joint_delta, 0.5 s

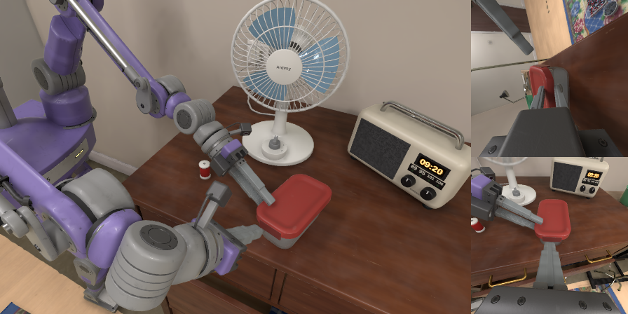R joints 16 48 95 57 78 89, 691 -184 947, 34 73 -59, 91 -42 0, 0. L joints -18 34 117 13 22 -107, 690 -89 925, 79 -37 -49, -44 20 -87, 19. Torso joints 269. Camera 747 -486 1375, -23 73 -64, 95 31 2

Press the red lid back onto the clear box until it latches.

R441535447489453586501 L500500501500500500511
